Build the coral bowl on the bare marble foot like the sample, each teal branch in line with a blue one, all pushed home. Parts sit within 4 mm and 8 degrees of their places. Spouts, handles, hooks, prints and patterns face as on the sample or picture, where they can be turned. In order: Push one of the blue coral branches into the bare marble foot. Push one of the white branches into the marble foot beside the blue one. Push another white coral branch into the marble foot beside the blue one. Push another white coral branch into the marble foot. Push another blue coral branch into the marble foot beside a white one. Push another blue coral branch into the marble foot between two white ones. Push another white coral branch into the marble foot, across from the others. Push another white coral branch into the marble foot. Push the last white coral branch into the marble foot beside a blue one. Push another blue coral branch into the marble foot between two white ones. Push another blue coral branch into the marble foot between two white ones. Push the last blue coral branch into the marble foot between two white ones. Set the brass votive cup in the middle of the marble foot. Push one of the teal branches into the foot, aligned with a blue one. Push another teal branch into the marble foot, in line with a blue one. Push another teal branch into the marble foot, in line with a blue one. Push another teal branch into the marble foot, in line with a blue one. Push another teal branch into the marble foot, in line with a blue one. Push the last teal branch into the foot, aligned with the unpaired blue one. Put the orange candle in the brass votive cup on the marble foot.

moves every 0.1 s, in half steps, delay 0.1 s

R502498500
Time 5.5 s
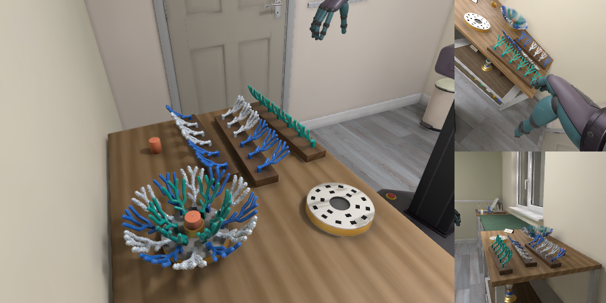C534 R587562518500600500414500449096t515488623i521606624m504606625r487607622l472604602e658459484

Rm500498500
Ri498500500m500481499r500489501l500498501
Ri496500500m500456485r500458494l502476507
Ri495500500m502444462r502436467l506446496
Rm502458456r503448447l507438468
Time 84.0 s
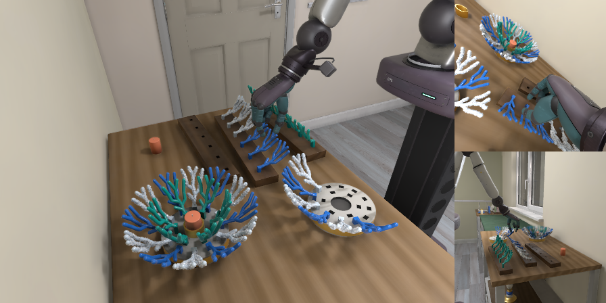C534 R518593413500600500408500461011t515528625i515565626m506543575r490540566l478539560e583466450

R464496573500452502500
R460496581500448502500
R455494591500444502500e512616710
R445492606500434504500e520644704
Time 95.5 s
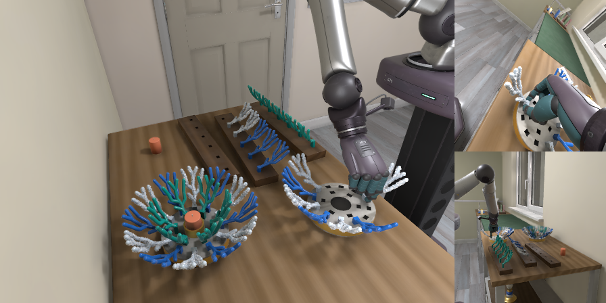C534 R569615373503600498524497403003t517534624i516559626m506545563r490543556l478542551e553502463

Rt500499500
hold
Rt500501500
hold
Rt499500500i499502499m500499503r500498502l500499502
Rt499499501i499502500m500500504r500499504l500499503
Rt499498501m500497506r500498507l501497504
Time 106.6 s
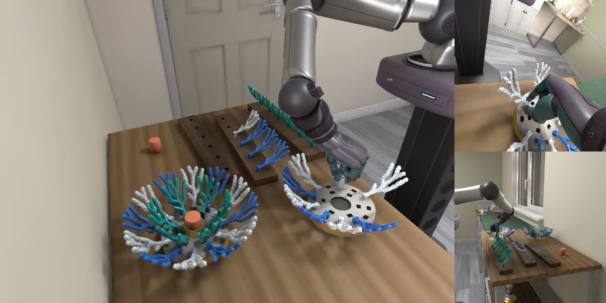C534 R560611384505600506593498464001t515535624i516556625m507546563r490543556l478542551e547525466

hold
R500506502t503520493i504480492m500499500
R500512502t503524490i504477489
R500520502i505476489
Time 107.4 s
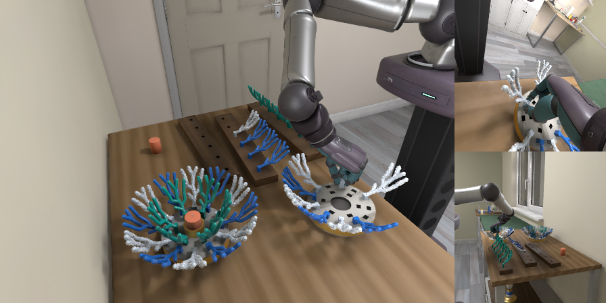C534 R560615383505600506593498464000t515536623i516556625m507545563r490543556l478542551e546527465

R502534504
R500532504
hold
hold
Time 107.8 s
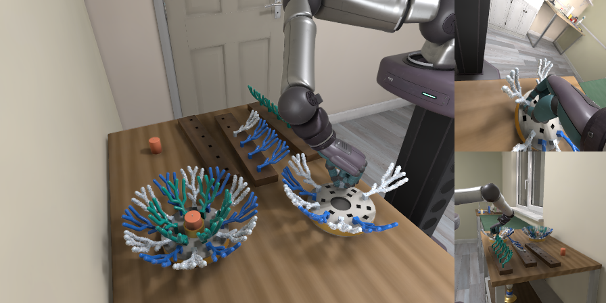C534 R560615383505600506593498464000t515536623i516555625m507545563r490543556l478542551e546528464

hold
R500514504
R498498504t502518493i504482492
R500496504t500506498i501494498
R500494504t500499500i498501500
Rt497497500i491504500
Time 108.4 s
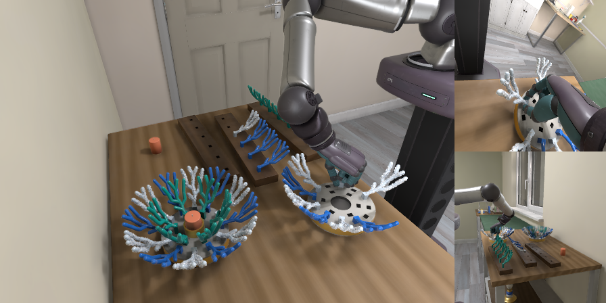C534 R560615383505600507593498464001t518535624i522556626m507545563r490543556l478542551e546527465

hold
R502498500
hold
Rt500501500
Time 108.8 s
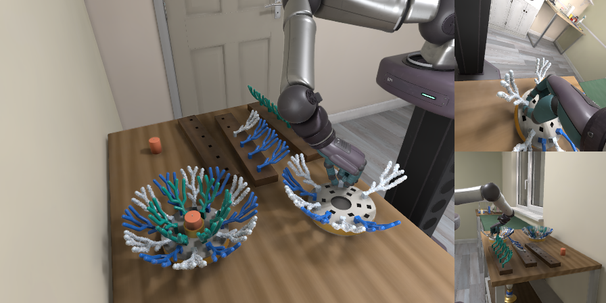C534 R560615384504600506593498464004t515532624i516559625m507545563r490543556l478542551e546526465

Ri499502500m500500502r500499501l500499501
Rt500500501i499503500m500499505r500499502l500500503
Rm500500504r500498506l501498505
Rt500499500m500501503
Rm500501503r500499504l500499502
Rm500500502r500499503l500500502
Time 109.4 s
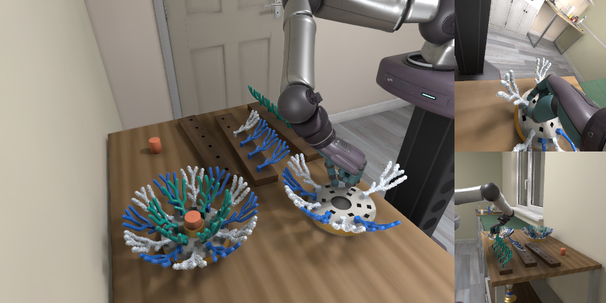C534 R560615384504600506593498464006t515532624i515562626m507545568r490541561l478540556e546526465

Rm499500502r500499503
R502498500m499500502
R502492500i500501500r500500502l501500501
R500482502t500497501i500504500m500500502r500500502l501500501
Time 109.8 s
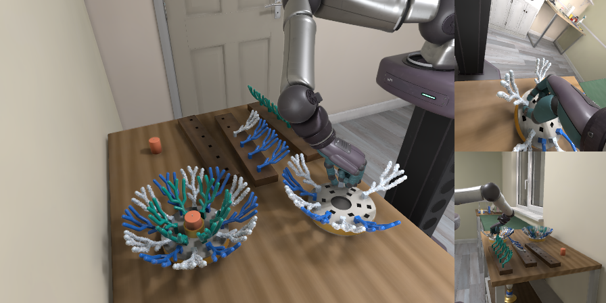C534 R560615384504600506593498464007t515532624i515562626m506545571r490540564l478540557e546526465

R496462508m500500502e506484514
R488440514500504500500l500499501e513472526
R473420529498510502500e523458543
R457406543498516502500m500499501e532452557
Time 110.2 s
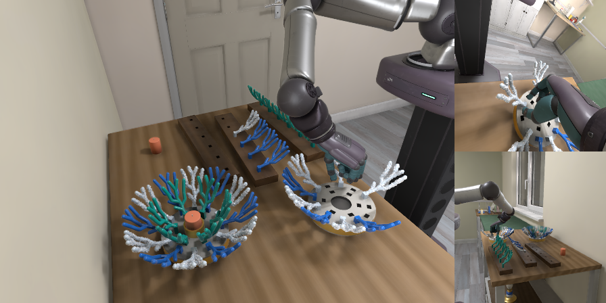C534 R559608385504600506593498464011t515529625i515565625m506545573r490540566l478540559e548522468

R438410566498524502500l501500501
R420420584496532502500m500499501
R403444601496540504500
R391466611494546504500
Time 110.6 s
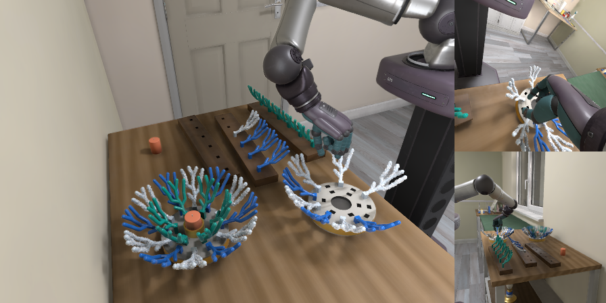C534 R549595394504600504587499452011t515529625i515565625m506544574r490540566l479539560e555515481

R385484619494550504500
R381492623496554506500e552510579
R379496625496554506500e548514569
R379498625496554506500e540520557
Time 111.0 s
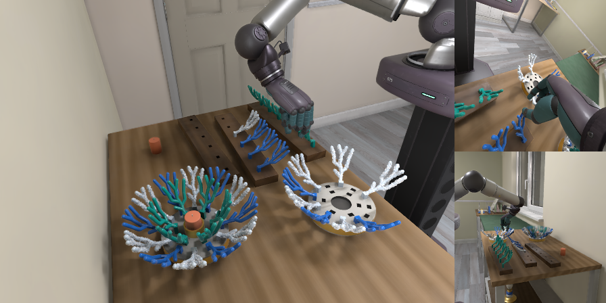C534 R530592412502600500571499430011t515529625i515565625m506544574r490540566l479539560e564516494

R381502623496554506500
R383508619498552508500
R391522611498546508500
R401536603500540506500
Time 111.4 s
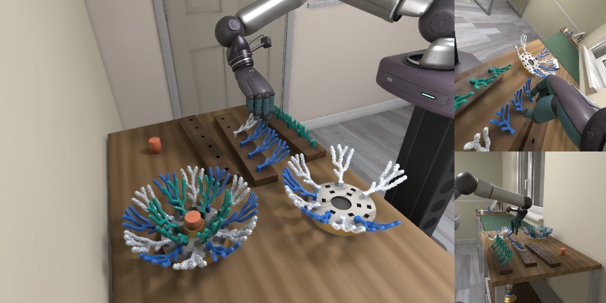C534 R511593431499600498548499412011t515529625i515565625m506544574r490540566l479539560e568519500

R418550584500530506500
R434556568500522504500
R455550547
R469540531500508502500
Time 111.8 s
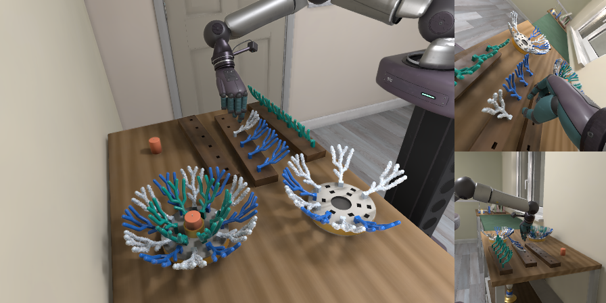C534 R498600445496600498533499406011t515529625i515565625m506544574r490540566l479539560e566525500

R484524516
R494512508
hold
hold
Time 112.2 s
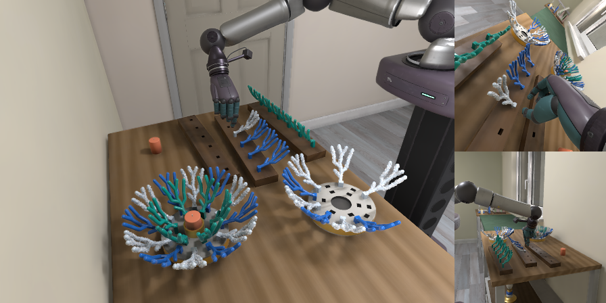C534 R495604448496600498531499405011t515529625i515565625m506544574r490540566l479539560e565528500

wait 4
R502496498
hold
hold
hold
R506506500
R510514502
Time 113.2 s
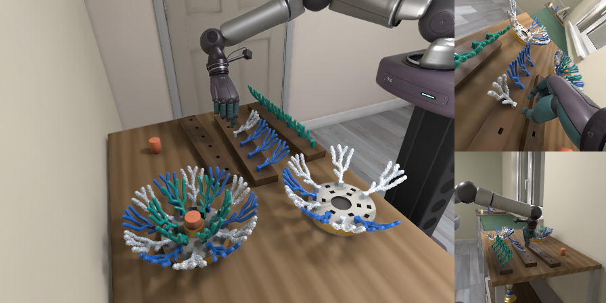C534 R495604448495600498531499405011t515529625i515565625m506544574r490540566l479539560e565527500

R514528506e506518510
R516538508500500502500e506524512
R516544506e504526510
R514546504t500506500i500495500e504526508
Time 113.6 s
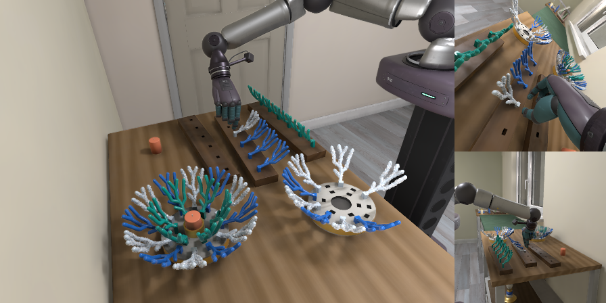C534 R496609449495600498531500405011t515529625i515565625m506544574r490540566l479539560e567530501

R510538502e498522502
R506528502t500506500i500495500e498516500
Rt500506500i501494500e500508500
Rt500506500i501495500
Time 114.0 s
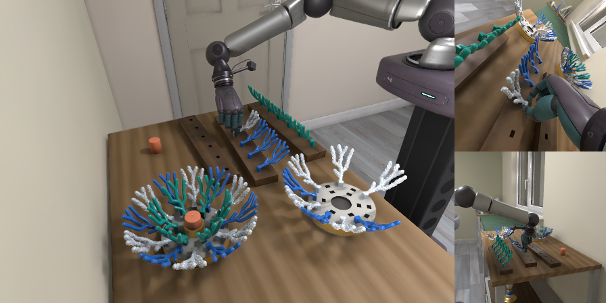C534 R498615449495600498531500405003t515535625i516560626m506544574r490540566l479539560e567533502

Rt500501500i500496500
Rt501506498i501494498r500500499l500500499
Rt501512495i501489495m500500497r500500497l500500497
Rt502517494i503486494
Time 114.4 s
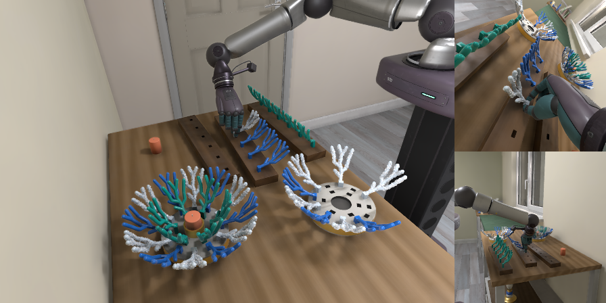C534 R498615449495600498531500405000t515536625i516558626m506544574r490540566l479539559e567533502

Ri502487495m500500497r500500497
R504494498m500500497r500500497l501501498
R504486498t502515495m500500497l501501498
R502472500m500500497r500500497l501501498
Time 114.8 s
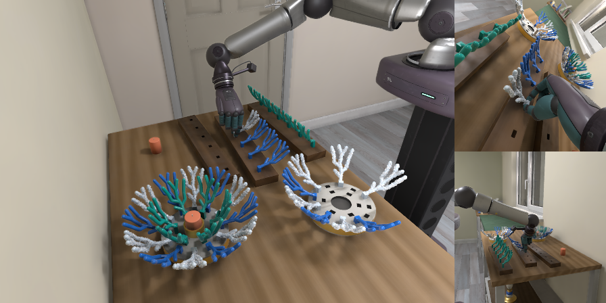C534 R498615449495600498531500405000t515537625i516558625m506544570r490540562l479540556e567533502

R502458498m500500497r500500497l500500498
R508444492502502500500
R515434482502504500500m500500497r500501497l500500498
R531426461500510498500e522448511
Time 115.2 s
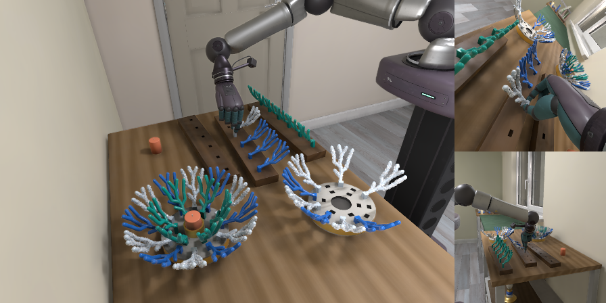C534 R498609449495600498530500405000t515537625i516558625m506544567r490540559l479540554e568528502

R544422441500518498500m500500497l500501498e530442515
R564422416500526498500
R579422398500532496500m500501498r500501499
R589428382498538496500
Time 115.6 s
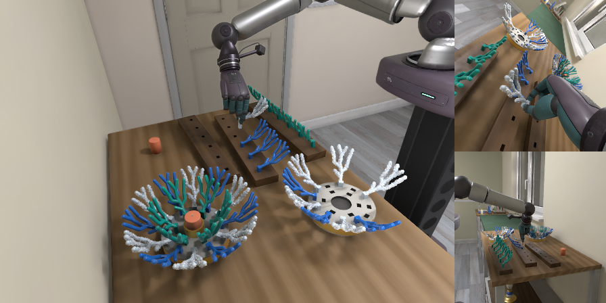C534 R505597439495600499521500402000t515537625i516558625m506544564r490541557l478541552e574517505

R595436375498544494500
R598452371498552494500r500501499
R602464369498558494500
R606480365496566494500
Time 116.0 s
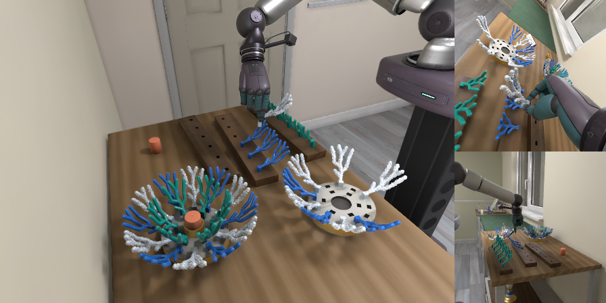C534 R519587420498600500497500400000t515537625i516558625m506545563r490542556l478541551e579500501

R606490365496572492500
R600500371494572494500
R593504379494568494500
R585512392494560496500
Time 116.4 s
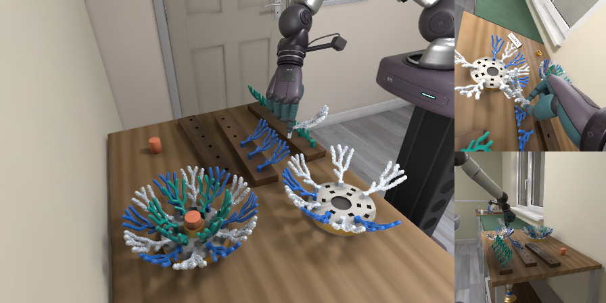C534 R535586399502600499461500408000t515537625i516558625m506545563r490542556l478541551e581476479

R575518402494552498500
R569526408494544500500e521440305
R566536412496536500500e509470322
R566548412496528500500e495496334
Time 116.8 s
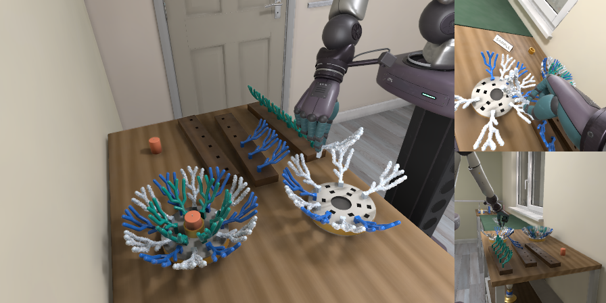C534 R547590383503600495437498422000t515537625i516558625m506545563r490542556l478541551e584465448

R568560414498522502500e486516340
R570568414500518502500e482532348
R566564420500516502500e482540362
R560558428500514500500
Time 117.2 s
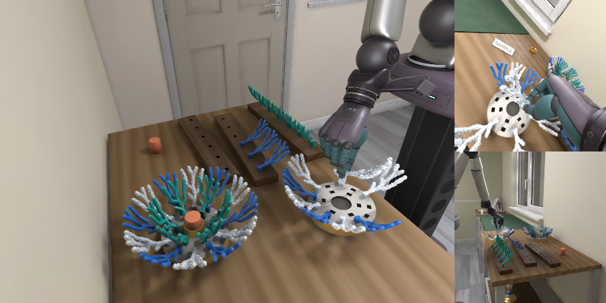C534 R557599369502600493428497431000t515537625i516558625m506545563r490542556l478541551e581468424

R546544445500510500500
R535532461500508500500
R521520479
hold
